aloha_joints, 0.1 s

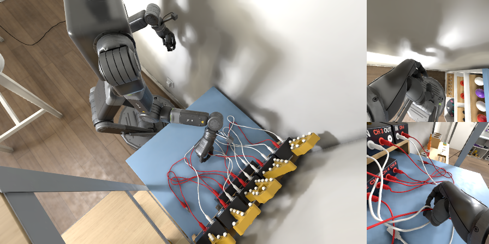R joints 5 1 28 95 -46 -103 128, 263 -510 17, 17 -39 -91, -92 -39 0, 0, tips 17 39 106, 20 49 107, 6 45 63, -10 43 56, -22 42 51. L joints -16 12 -18 141 5 -100 89, 260 114 110, 3 -64 -77, -54 -66 53, 8, tips 18 -31 106, 18 -63 108, 7 -44 74, -10 -41 66, -21 -39 60. Torso joints 362. Base. Camera 77 -608 940, 13 33 -94, 96 -30 3
[-0.272, 0.210, -0.314, 2.455, 0.084, -1.749, 1.548, 0.08, 0.018, -0.031, 0.106, 0.018, -0.063, 0.108, 0.007, -0.044, 0.074, -0.010, -0.041, 0.066, -0.021, -0.039, 0.060, 0.091, 0.012, 0.496, 1.655, -0.803, -1.800, 2.231, 0.00, 0.017, 0.039, 0.106, 0.020, 0.049, 0.107, 0.006, 0.045, 0.063, -0.010, 0.043, 0.056, -0.022, 0.042, 0.051, 0.362, 0.000, 0.000, 0.000]

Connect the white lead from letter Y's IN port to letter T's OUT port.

[-0.273, 0.210, -0.314, 2.455, 0.084, -1.748, 1.548, 0.08, 0.018, -0.031, 0.106, 0.018, -0.064, 0.108, 0.007, -0.043, 0.074, -0.010, -0.040, 0.065, -0.021, -0.039, 0.060, 0.075, 0.009, 0.503, 1.671, -0.798, -1.795, 2.226, 0.00, 0.018, 0.044, 0.104, 0.020, 0.046, 0.105, 0.006, 0.045, 0.063, -0.010, 0.044, 0.055, -0.022, 0.042, 0.051, 0.362, 0.000, 0.000, 0.000]
